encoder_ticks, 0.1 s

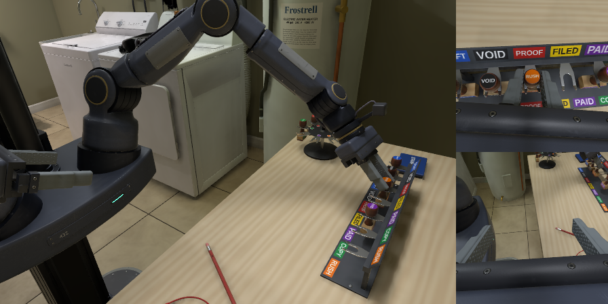R joints 11 -2 0 137 54 59 48, 294 -79 267, 12 88 -45, 99 -11 5, 110. L joints 12 53 -21 70 66 26 89, 702 384 89, 70 -15 -70, -21 -98 0, 23. Torso joints 522. Camera 745 -271 512, -50 71 -49, 83 55 -6
2170,2026,2051,3612,2657,2717,2590,110,2182,2649,1805,2849,2795,2344,3058,23,522

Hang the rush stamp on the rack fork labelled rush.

2170,2026,2051,3612,2657,2717,2590,110,2179,2647,1802,2849,2792,2345,3062,0,522
